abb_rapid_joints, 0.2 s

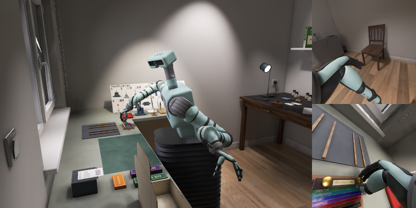R joints -4 93 -4 125 62 -71 101, 424 -444 43, -1 0 -100, 87 -49 -1, 14, tips 12 26 105, 21 53 106, 6 52 106. L joints -40 7 77 138 55 -118 147, -48 628 116, 23 52 -82, 91 -42 -2, 81, tips 13 10 103, 18 -89 104, 3 -90 105. Torso joints 170. Base. Camera 316 1463 649, -9 -97 -24, -100 9 -2
T_ROB_R: MoveAbsJ [-4.3,92.7,-3.8,125.2,61.6,-71.5,100.9], vmax, fine, tool0;
T_ROB_R: g_MoveTo 14.1;
T_ROB_R: Set_thumb [12.4,25.8,104.7];
T_ROB_R: Set_index [20.5,53.1,105.6];
T_ROB_R: Set_middle [5.8,51.8,105.8];
T_ROB_L: MoveAbsJ [-40.1,6.9,76.7,138.0,54.7,-117.9,146.9], vmax, fine, tool0;
T_ROB_L: g_MoveTo 80.6;
T_ROB_L: Set_thumb [12.7,10.3,103.3];
T_ROB_L: Set_index [17.8,-89.0,104.3];
T_ROB_L: Set_middle [3.4,-89.5,105.2];
Set_torso [170.0];
Set_base [0.0,0.0,0.0];

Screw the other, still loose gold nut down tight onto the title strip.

T_ROB_R: MoveAbsJ [-20.8,98.4,7.3,119.5,64.0,-41.2,63.7], vmax, fine, tool0;
T_ROB_R: g_MoveTo 19.9;
T_ROB_R: Set_thumb [12.4,22.8,104.7];
T_ROB_R: Set_index [20.5,57.1,105.6];
T_ROB_R: Set_middle [5.8,55.8,105.9];
T_ROB_L: MoveAbsJ [-40.0,6.9,76.5,138.0,54.4,-117.8,146.9], vmax, fine, tool0;
T_ROB_L: Set_thumb [12.7,10.2,103.3];
T_ROB_L: Set_middle [3.4,-89.4,105.3];
Set_torso [171.1];
Set_base [0.1,0.1,0.0];
